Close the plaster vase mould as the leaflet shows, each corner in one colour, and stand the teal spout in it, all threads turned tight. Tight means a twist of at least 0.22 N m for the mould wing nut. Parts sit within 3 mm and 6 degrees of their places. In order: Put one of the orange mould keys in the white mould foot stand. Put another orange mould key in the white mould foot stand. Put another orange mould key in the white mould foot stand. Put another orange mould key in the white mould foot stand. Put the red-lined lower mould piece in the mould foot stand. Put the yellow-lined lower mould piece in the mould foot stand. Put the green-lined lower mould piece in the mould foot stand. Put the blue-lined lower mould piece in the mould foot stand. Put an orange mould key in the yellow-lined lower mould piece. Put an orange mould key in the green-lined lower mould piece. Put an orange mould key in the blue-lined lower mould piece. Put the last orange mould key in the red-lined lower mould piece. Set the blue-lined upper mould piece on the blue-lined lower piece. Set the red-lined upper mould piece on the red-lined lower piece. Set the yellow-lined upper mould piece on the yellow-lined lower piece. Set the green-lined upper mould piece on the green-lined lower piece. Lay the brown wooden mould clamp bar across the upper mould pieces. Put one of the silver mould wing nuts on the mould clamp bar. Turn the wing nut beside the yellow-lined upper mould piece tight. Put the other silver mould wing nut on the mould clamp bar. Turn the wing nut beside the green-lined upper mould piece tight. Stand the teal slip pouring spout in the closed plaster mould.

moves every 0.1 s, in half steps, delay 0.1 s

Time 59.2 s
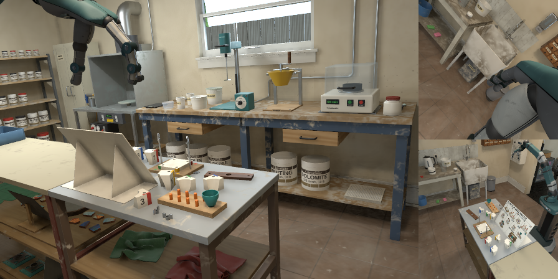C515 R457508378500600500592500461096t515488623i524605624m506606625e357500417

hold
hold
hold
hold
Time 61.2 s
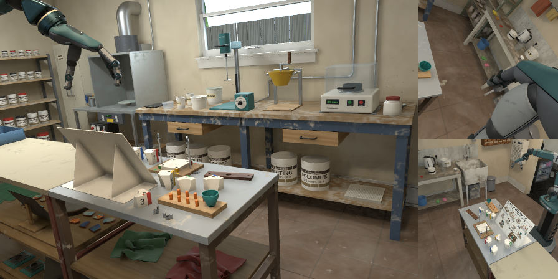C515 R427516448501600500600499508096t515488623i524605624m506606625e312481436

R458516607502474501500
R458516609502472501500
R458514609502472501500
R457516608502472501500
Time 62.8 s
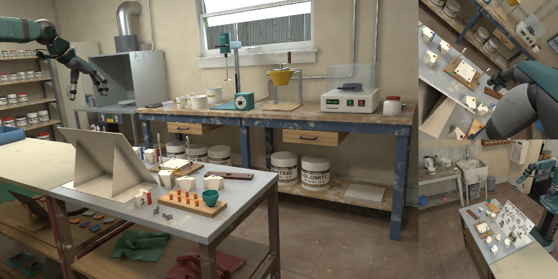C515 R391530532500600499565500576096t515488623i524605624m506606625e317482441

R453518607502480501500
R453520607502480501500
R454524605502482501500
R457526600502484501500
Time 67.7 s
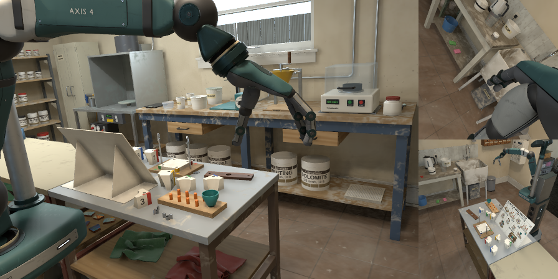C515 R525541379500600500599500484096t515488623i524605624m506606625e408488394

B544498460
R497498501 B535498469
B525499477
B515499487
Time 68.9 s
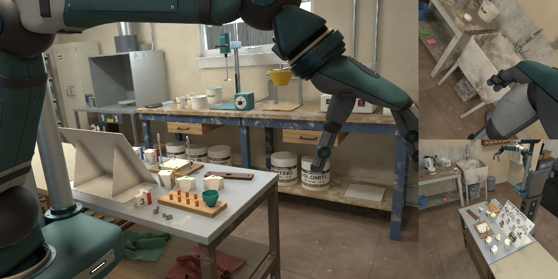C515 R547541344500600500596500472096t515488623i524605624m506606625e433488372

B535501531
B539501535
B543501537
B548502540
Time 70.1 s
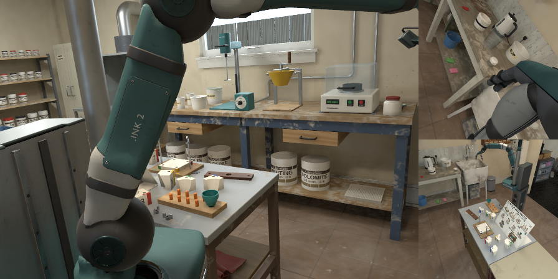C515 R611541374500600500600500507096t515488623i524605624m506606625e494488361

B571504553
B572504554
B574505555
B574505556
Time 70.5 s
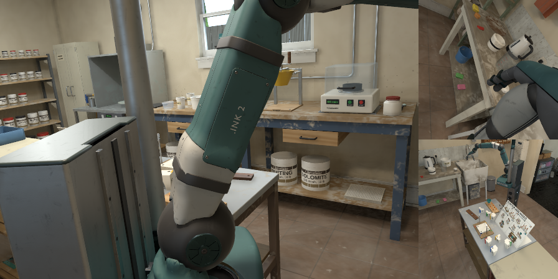C515 R635541393500600500598500522096t515488623i524605624m506606625e525488364

B575505554
B574504554
B574504554
B574504555
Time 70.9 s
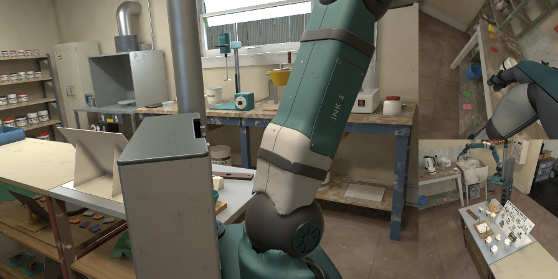C515 R659541420500600500592500538096t515488623i524605624m506606625e556488372

B574504555
B571504554
B569504552
B568504551
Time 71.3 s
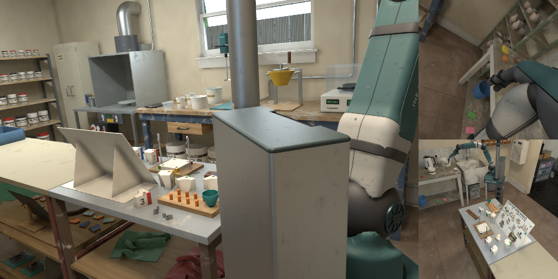C515 R680541454500600500583500555096t515488623i524605624m506606625e584488385

B567504549
B564504547
B561503545
B558503542
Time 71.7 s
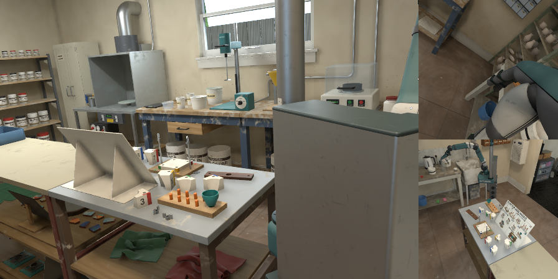C515 R690541480500600500575500566096t515488623i524605624m506606625e608488401

B555503541
B552503538
B548502534
B544502530
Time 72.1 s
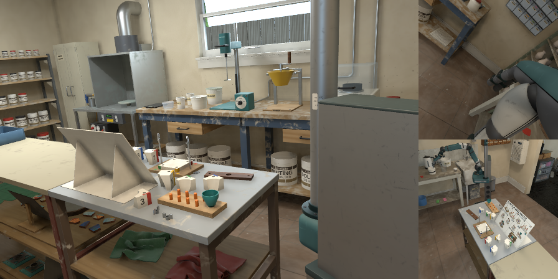C515 R697541511500600500564500577096t515488623i524605624m506606625e625488417

B541502528
B537502525
B532501520
B527501516
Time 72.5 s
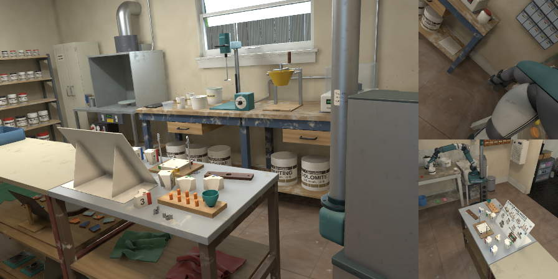C515 R699541531500600500556500583096t515488623i524605624m506606625e637488431

R500498496 B523501513
B519501510
B515500507
B510500505
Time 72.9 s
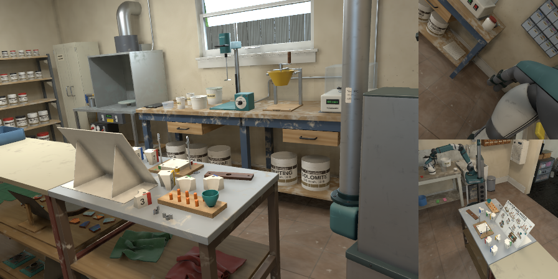C515 R700541542500600500551500586096t515488623i524605624m506606625e643488439

hold
hold
hold
hold
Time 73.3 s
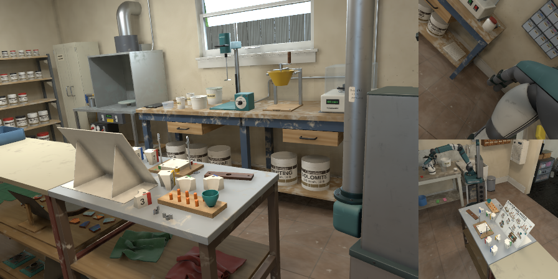C515 R702541544500600500551500586096t515488623i524605624m506606625e645488441

hold
hold
hold
hold
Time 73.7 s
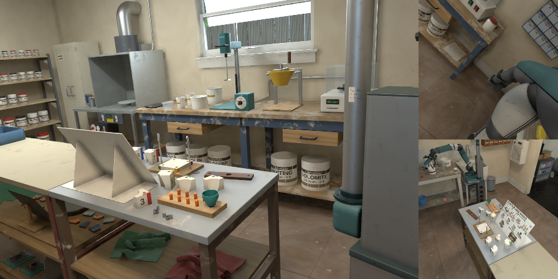C515 R701541544500600500551500586096t515488623i524605624m506606625e645488441

hold
B501500502
B508500512
B519500529
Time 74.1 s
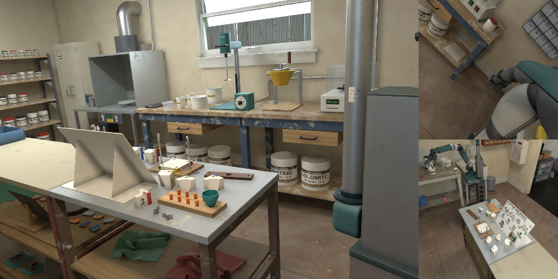C515 R701541545500600500550500586096t515488623i524605624m506606625e645488441

R500502504 B527501541
B529501543
B524501534
B513500517
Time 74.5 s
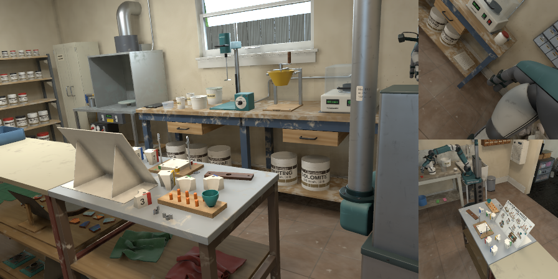C515 R690541561500600500540500592096t515488623i524605624m506606625e647487451

R502498496 B504500505
R500498496 B503500503
B507500507
B511500510
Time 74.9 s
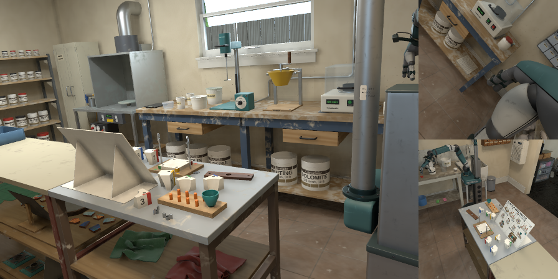C515 R688541565500600500537500593096t515488623i524605624m506606625e649488455

B515500512
B518500514
B522500516
B526500518
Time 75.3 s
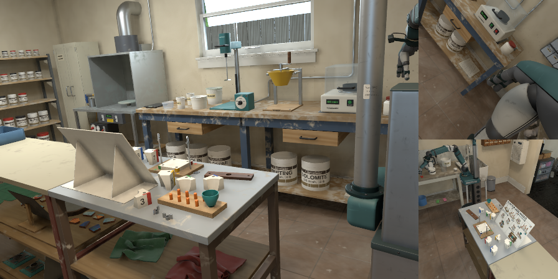C515 R687541573500600500534500594096t515488623i524605624m506606625e651488461

B529500519
B532500522
B536501526
R499500502 B539501529
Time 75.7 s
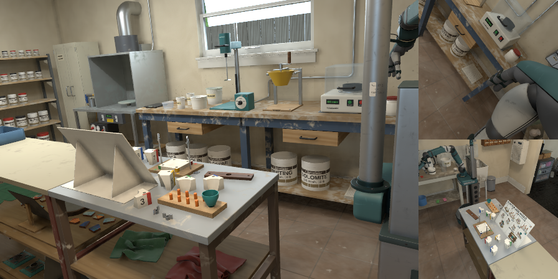C515 R685541586500600500528500596096t515488623i524605624m506606625e656488472

B542501529
B545501531
B548501535
B550502537
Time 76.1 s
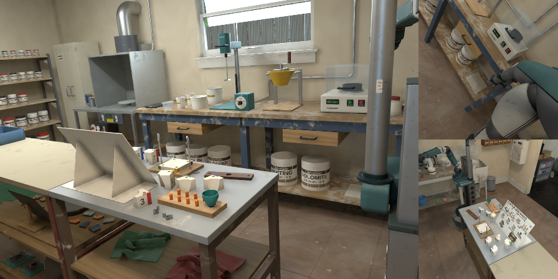C515 R680541605500600500519500598096t515488623i524605624m506606625e662488489

B553502539
B556502540
B558502542
B561502544
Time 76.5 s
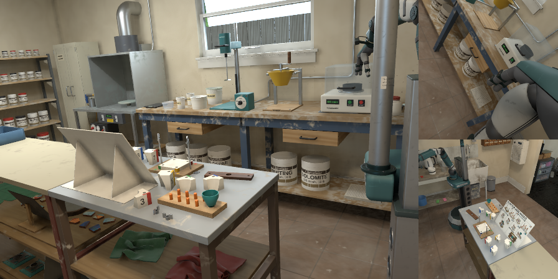C515 R670541628500600500507500600096t515488623i524605624m506606625e666488511

R497500501 B563503545
B565503547
B566503547
B568503548
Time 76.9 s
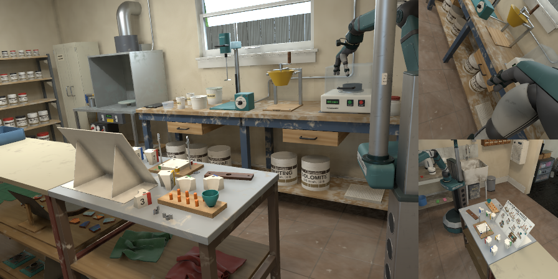C515 R656541655500600500493500600096t515488623i524605624m506606625e669488538

B569503550
R498500499 B571504551
B572504552
B574504552
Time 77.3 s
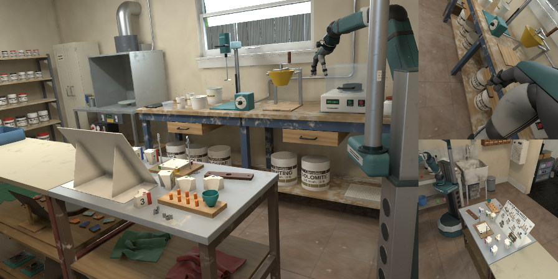C515 R636541681500600500478500597096t515488623i524605624m506606625e667488567

B574504552
B575504553
B575504553
B575504554
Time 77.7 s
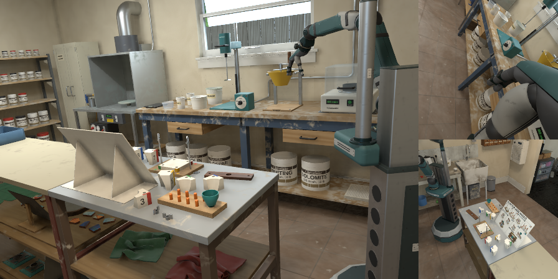C515 R611541705500600500462500593096t515488623i524605624m506606625e660488598

B575504554
B575504553
B576504553
B575504553
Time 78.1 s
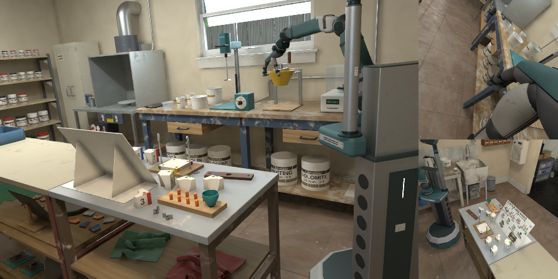C515 R582541726500600500447500585096t515488623i524605624m506606625e648488628

B574504553
B574504552
B573504551
R500500500500500500500 B571504550
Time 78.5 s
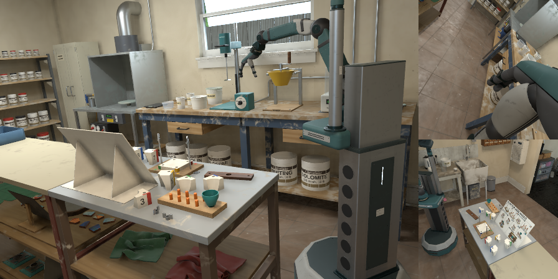C515 R554541739500600500435500576096t515488623i524605624m506606625e631488656

B570504549
B569504547
B567503546
B566503544
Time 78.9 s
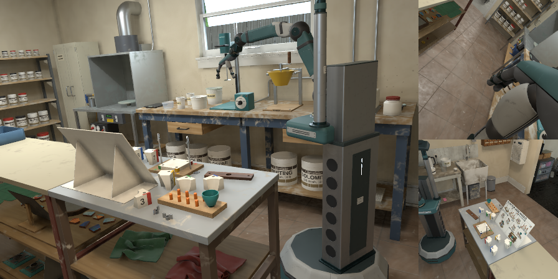C515 R517541749500600500423500563096t515488623i524605624m506606625e611487678

B563503543
B561503542
R500500500 B559503540
B557502538
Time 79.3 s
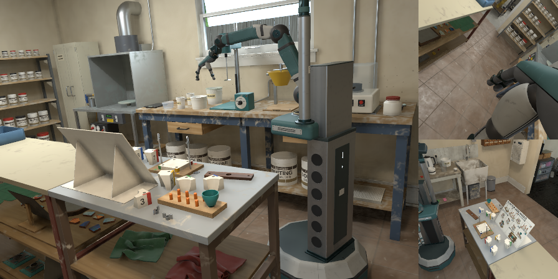C515 R487541753500600500414500552096t515488623i524605624m506606625e590487696

B555502535
B553502535
B549502533
B546501530
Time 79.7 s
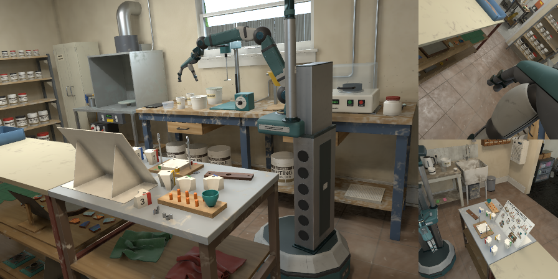C515 R460541753500600500409500541096t515488623i524605624m506606625e569488709

B543501527
B541501527
B537501525
B534501522
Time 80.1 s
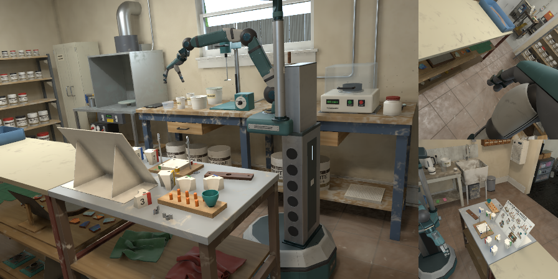C515 R439541751500600500405500532096t515488623i524605624m506606625e552488717

B531500519
B527500517
R501500503 B524500516
B520500514
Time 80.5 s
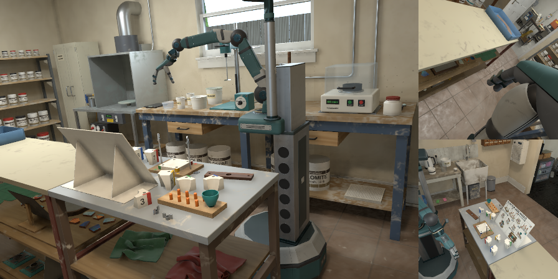C515 R425541748500600500403500525096t515488623i524605624m506606625e540488722

B517500512
B514500510
B510500508
B506500506
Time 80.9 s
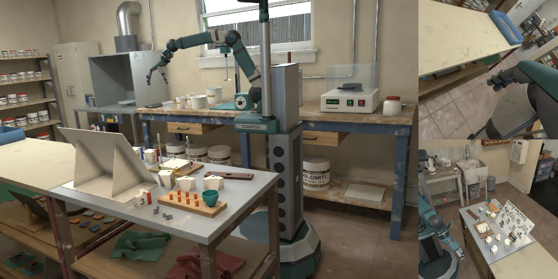C515 R417541747500600500402500522096t515488623i524605624m506606625e533488725

hold
hold
hold
B501500501
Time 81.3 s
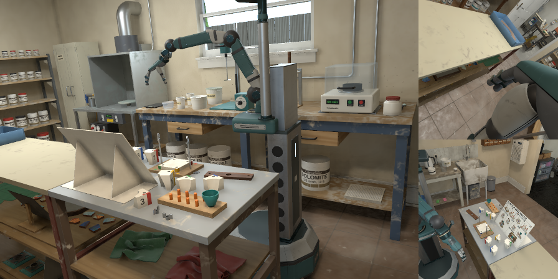C515 R415541746500600500402500521096t515488623i524605624m506606625e531488726

B502500506
B504500515
B507500525
R499500497 B510500533
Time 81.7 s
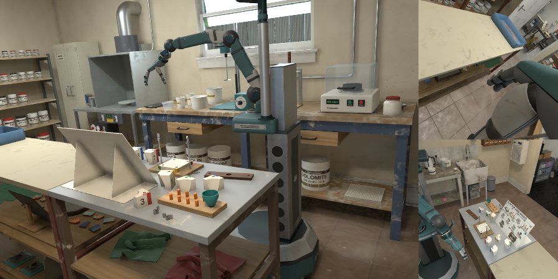C515 R414541743500600500402500519096t515488623i524605624m506606625e530488725

B512500540
B514501547
B516501554
B518501559
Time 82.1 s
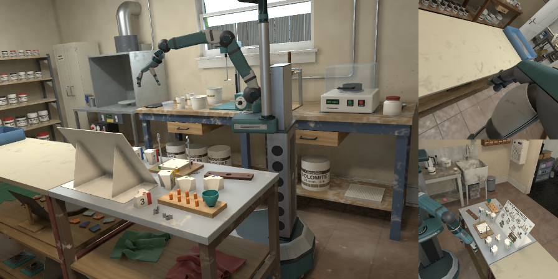C515 R407541725500600500400500507096t515488623i524605624m506606625e524488722

R500500500 B519501565
B520501571
R501500498 B522502575
R499500497 B523502577
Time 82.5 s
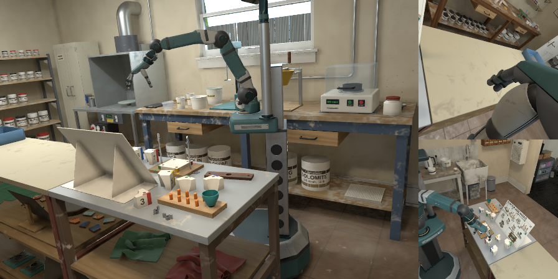C515 R400541695500600500401500487096t515488623i524605624m506606625e516488715

B523502579
B523502580
B524502581
B524502579
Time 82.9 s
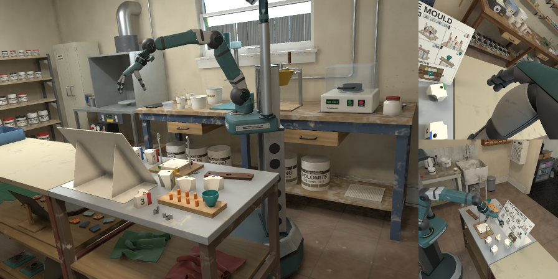C515 R399541657500600500407500463096t515488623i524605624m506606625e507488704

B523502578
B522502576
B521502573
B520502568
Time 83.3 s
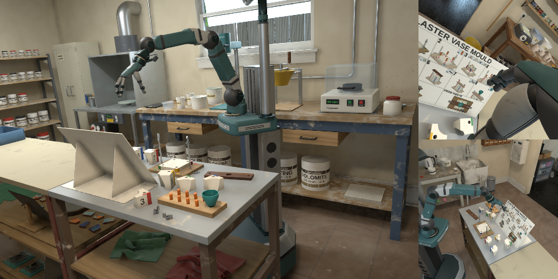C515 R408541620500600500419500442096t515488623i524605624m506606625e501488692

B518502563
B516501556
R501498503 B515501550
B513501545
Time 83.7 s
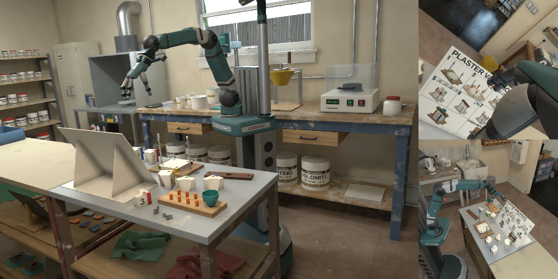C515 R422541593500600500431500427096t515488623i524605624m506606625e499488681

B510501538
B508501529
B506501521
R497500501 B503501512
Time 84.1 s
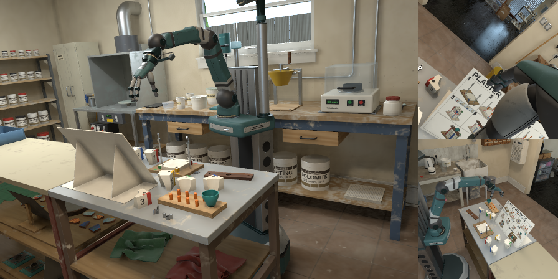C515 R432541578500600500440500420096t515488623i524605624m506606625e499488675

hold
R501500503
hold
hold
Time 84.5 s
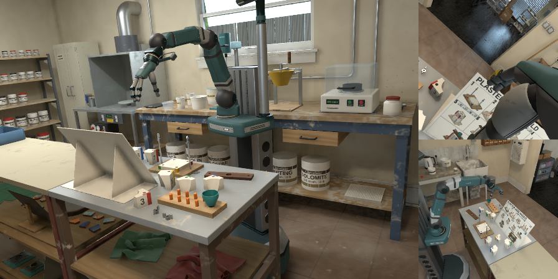C515 R433541576500600500442500419096t515488623i524605624m506606625e499488674

hold
hold
hold
R506500489500498500500 B500500500
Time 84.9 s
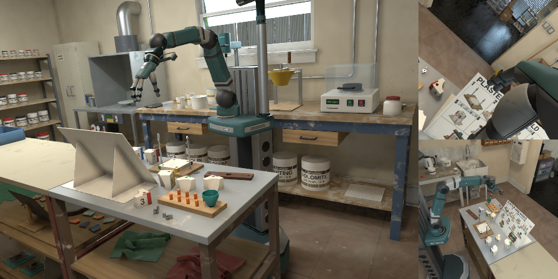C515 R434541576500600500442500419096t515488623i524605624m506606625e499487674

R514504478500494500500m500499500
R524520465500492500500
R528534458500490500500i500497501m501500500
R527538460500492500500t500505501i500495501m500498500
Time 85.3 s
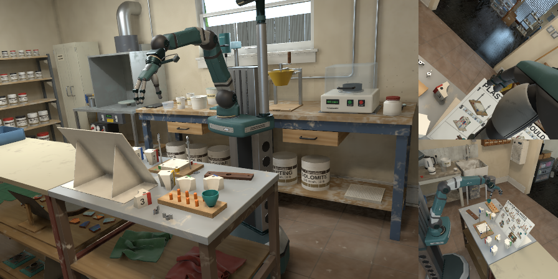C515 R436543572500600500445500417096t515488623i524605624m506606625e498488672

R525536463500492500500t500504501m500495500
R523536467500492500500t500504501
R523536467500494500500t500509502i500496501
R523536467500494500500t500504500i500498500m500496500
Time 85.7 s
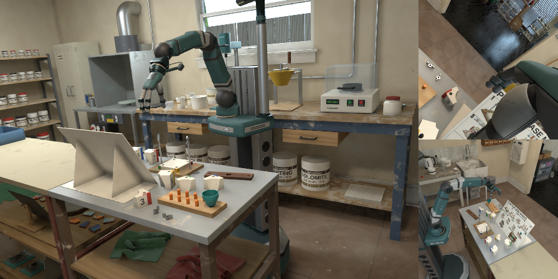C515 R441551564500600501450500413094t515492624i524600625m506602625e497491666

R523536467499494502500t500507501i500497500
R524536465499494502500t500501499i500498499m500496500
R523534467500494500500t500506500i500497500m500496500
R523534467500494500500t500518501i499491501m500490500
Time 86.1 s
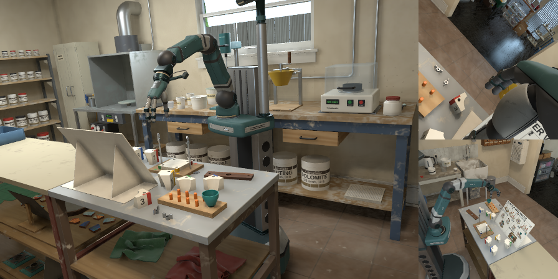C515 R447560555499600500455500411082t515500625i524596625m506597625e497494661

R523536467500494500500t500503500i500495500m500495500
R523536467500494500500t500499500i500499500m500499500
R523536467499494502500t500504499i500497500m500496500
R523536467499494502500t500499500i500499500m500497500
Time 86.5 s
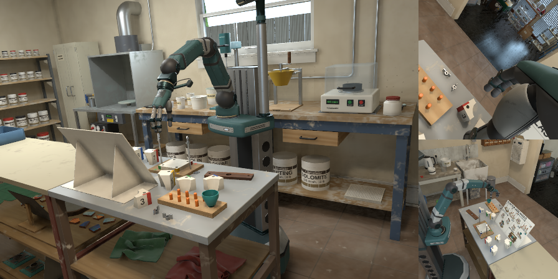C515 R451568548499600501459500409070t515506625i524591626m506591625e496497655

R523536467500494500500t500510499i500493500m500492499
R523536467500494500500t500499499i500497499m500497500
R523536467499494502500t500500499i500497499m500496500
R522536469499494502500t500499500i500501500m500499501
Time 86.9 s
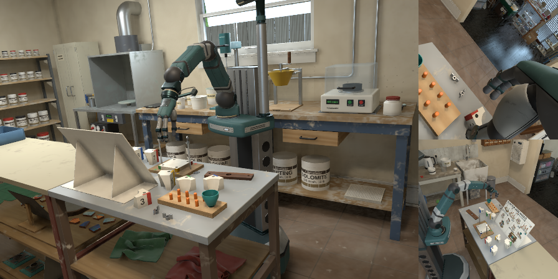C515 R456576541499600501464500407058t515511625i523585625m506585625e496502649

R523534467500494500500t500507500i500498501m500496500
R523536467500494500500t500503500i500497500m500498500
R522536469t500512499i500492500m500494499
R522536469500494500500t500501500i500496500m500496500
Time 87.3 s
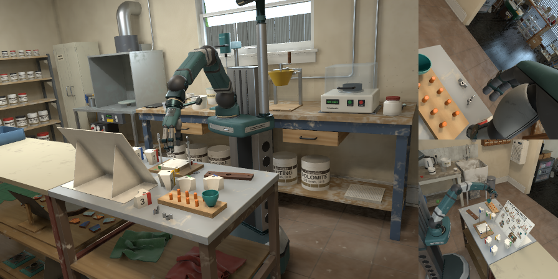C515 R461584534499600501468501405052t515515624i523583625m506581625e496507643

R523534467499494502500t500502500i500495500m500495500
R523536467497494501500t500501500i500498500m500499500
R523534467t500510498i500495499m500497499
R523534467500496500500t500502500i500498500m500499500
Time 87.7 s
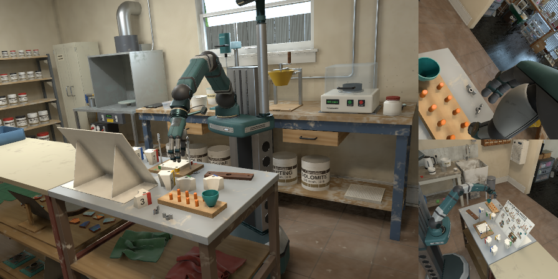C515 R466592526498600500472500404043t515519624i523577626m506577625e497513637

R524534465500494500500t501510498i500493499m500493499
R524534465500494500500t500500501i500496500m500497501
R524532465500494500500t500501501i500496500m500496501
R524534465499494502500t499499501i500497501m500497501
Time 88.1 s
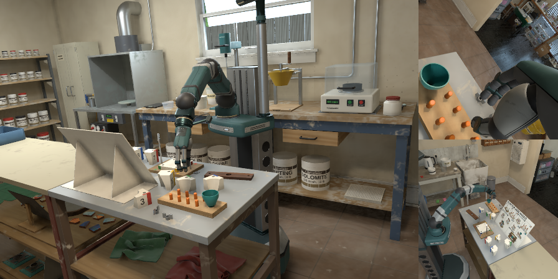C515 R471599519498600501476501403031t516526624i523571625m506572625e498522630

R523534467t500502500i500499500m500498500
R523534467498496499500t501515496i500493498m500493497
R523536467500496500500t500504500i500495500m500495500
R519544469499496502500i500497501
